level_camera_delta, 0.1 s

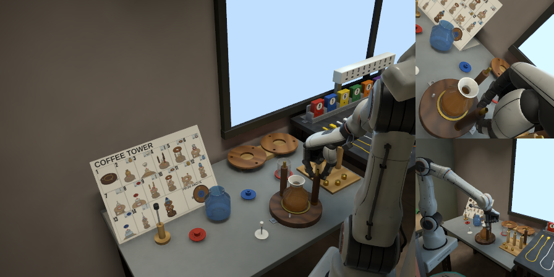R 326 780 1007, -1 100 -1, -75 0 66, 5, tips 15 46 177, 28 82 178, 10 63 98, -14 59 89, -31 57 80. Base. Camera 935, -4 52 85, 100 7 0

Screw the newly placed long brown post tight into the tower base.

R500500499500500500495t511515495i497485494m500500499r500500500l500500500 B500500500
